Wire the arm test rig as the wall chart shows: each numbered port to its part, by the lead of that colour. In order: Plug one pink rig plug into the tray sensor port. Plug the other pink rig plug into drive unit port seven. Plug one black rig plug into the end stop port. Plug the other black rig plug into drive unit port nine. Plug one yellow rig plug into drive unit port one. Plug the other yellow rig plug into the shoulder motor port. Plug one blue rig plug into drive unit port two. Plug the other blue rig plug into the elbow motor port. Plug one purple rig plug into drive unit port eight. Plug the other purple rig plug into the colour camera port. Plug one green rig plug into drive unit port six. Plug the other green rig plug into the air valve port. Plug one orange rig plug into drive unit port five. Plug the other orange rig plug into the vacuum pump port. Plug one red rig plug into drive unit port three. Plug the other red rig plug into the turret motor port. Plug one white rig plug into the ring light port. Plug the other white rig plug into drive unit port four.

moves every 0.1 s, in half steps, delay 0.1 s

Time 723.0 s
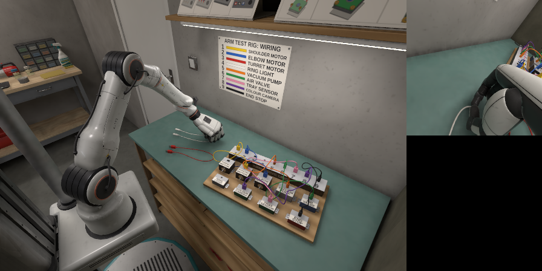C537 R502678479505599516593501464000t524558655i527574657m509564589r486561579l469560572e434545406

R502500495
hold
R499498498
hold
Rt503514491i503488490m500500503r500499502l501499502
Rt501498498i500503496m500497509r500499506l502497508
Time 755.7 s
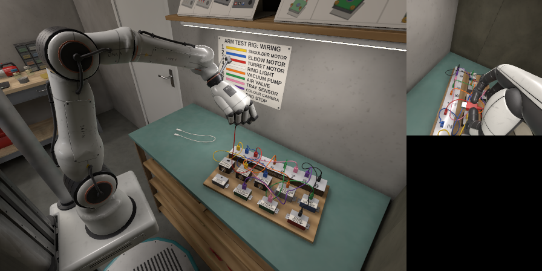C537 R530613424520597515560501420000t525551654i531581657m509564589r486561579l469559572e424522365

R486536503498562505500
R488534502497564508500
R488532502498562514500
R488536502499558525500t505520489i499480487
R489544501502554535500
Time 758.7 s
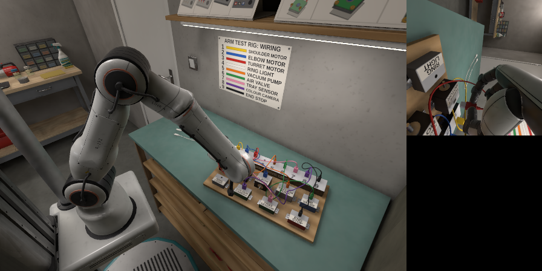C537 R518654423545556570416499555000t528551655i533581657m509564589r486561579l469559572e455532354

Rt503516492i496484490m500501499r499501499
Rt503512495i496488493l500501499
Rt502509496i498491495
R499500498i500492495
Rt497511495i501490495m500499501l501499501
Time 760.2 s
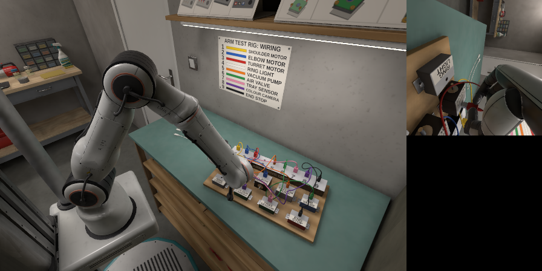C537 R518658422546555570417499556001t525551655i526582657m509564589r485561579l469559572e458535354

R500502500
R498502501
R496504500
R496504500t501512495i502487494
R496504502t502514493i503485492
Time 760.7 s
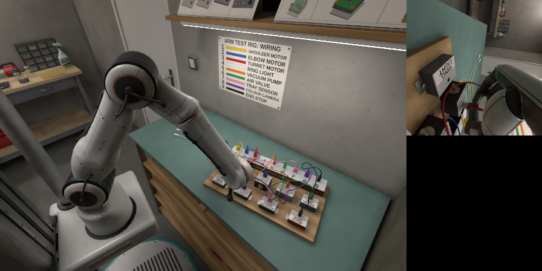C537 R518659422546555570417499556001t524551654i525582657m509564589r485561579l469559572e459535354

R495504503t503516492i503483491
Rt504518491i504481489
R496504502t504520490i504479488
Rt505521489i505478487
R497504499t505521490
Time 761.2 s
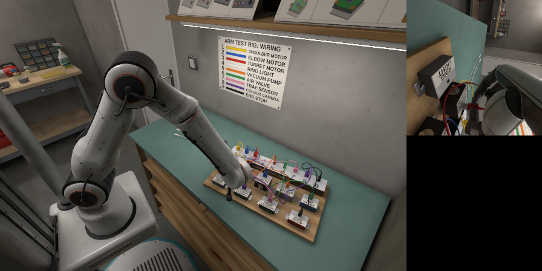C537 R517659423546555570417499556000t523551654i528582657m509564589r485561579l469559572e459535355

hold
hold
hold
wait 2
R498500501
hold
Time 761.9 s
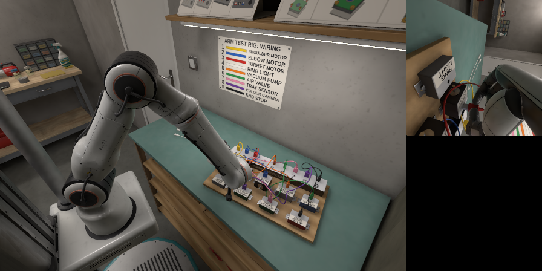C537 R517660423546555570417499556000t522551654i525582657m509564589r485561579l469559572e459535355

R497498499
hold
R497496499t506520490i504481488
Rt505516492i503485491m500501499l500500499
Rt505511495i502489494m500501498r500501498l500501499
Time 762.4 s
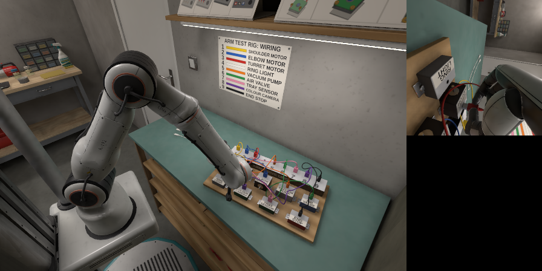C537 R517659423546555570417499556000t524551655i527581657m509564589r485561579l469559572e458535355

Rt503510496i500490495m500501499r500501499
Rl501500500
Rm500499501r500500501l501499501
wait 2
R500500500
R500502500
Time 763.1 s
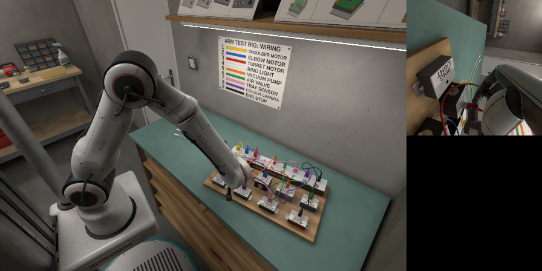C537 R517659423546555570417499556001t526550655i526581657m509564588r486562579l468559572e458535355

R497504499
R497504499
Rt503513494i502488494m500500501
R500504500t503515493i502486493
Rt503517491i503484491
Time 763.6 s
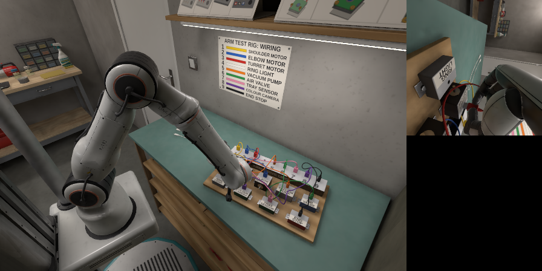C537 R517660423546555570417499556001t525550655i526582657m509564589r486562579l468559572e459535355

R497506499t504519490i504482490
R497506499t504521489i504480488
Rt504522488
Ri501479487
Rt504521489
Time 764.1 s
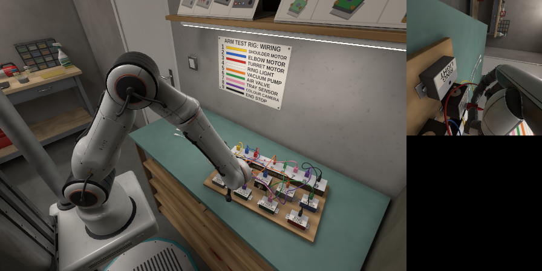C537 R517660423546555570417499556000t525551655i529582657m509564589r486562579l468559572e459535355

hold
hold
hold
R498502501
hold
R498504501
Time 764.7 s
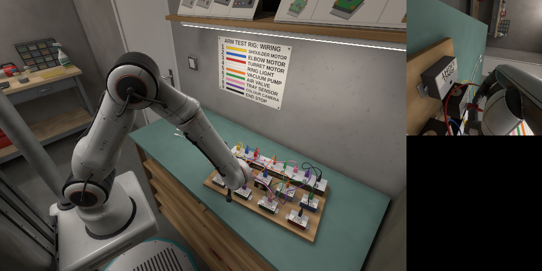C537 R517661423546555570417499556001t525550655i525582657m509564589r486562579l468559572e460536355

R499508498
R499510498
R497512499
hold
R496512502
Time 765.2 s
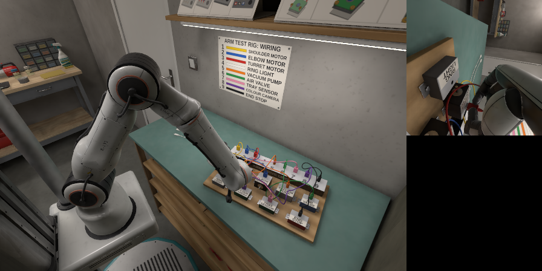C537 R517661423546555570417499556001t525550655i525582657m509564589r486562579l468559572e460536355

R498512501
R500512500
hold
R500508500
R501510502
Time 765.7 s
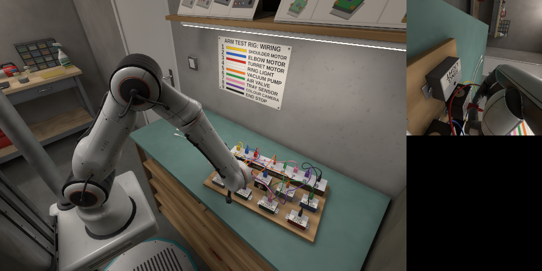C537 R517662423546555570417499556001t525551655i525582657m509564589r486562579l468559572e461537355

R499510503
R498512501
hold
Rt503522489
hold
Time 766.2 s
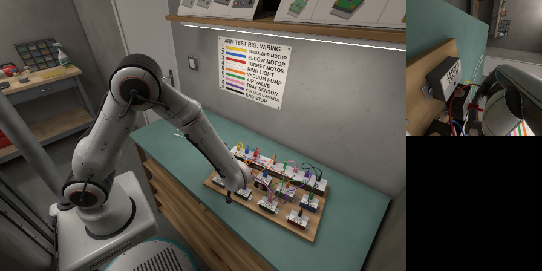C537 R517663423546555570417499556001t524551655i525582657m509564589r486562579l468559572e461537355

hold
R500504500t502511495i502489494
R500496500t501500500i500499500
Rt501499500i500501500
Rt500498500i500502500
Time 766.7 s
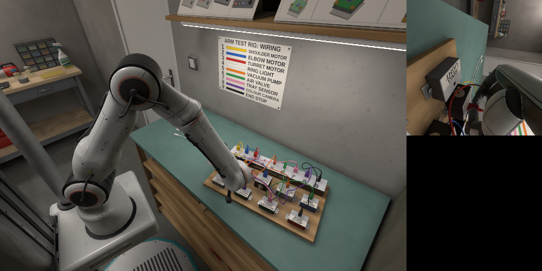C537 R517662423546555570417499556002t524550655i525582657m509564589r486562579l468559572e461536355

R499498498t500498500i500502500
R496496497t500497500i500503500
R492484488t500495500i499505500m500499506r500497504l501498505
R484470479t500497500i499504499m500499508r500498504l501498504
R483450475t500499500m500499508r500497509l501497508
R484432479498498501500m499500508r500499505l501499504
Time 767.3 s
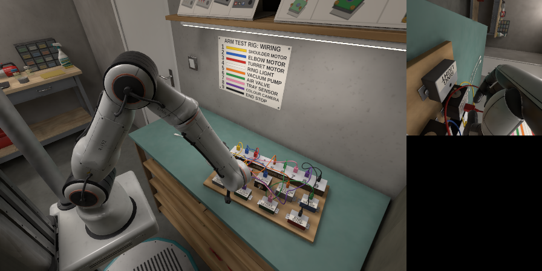C537 R515659420546555570417499556009t524545655i525588657m509563594r486559583l469558575e458534353

R489426488484488504500i500499500m499499508
R496432497469478505500i500499500m500500503r500500503l501500502
R503450505456470507500m500500503
R504470507450466508500m500500503r500500503l500500502
R505476509448466509500m500500503r500500503l500500503
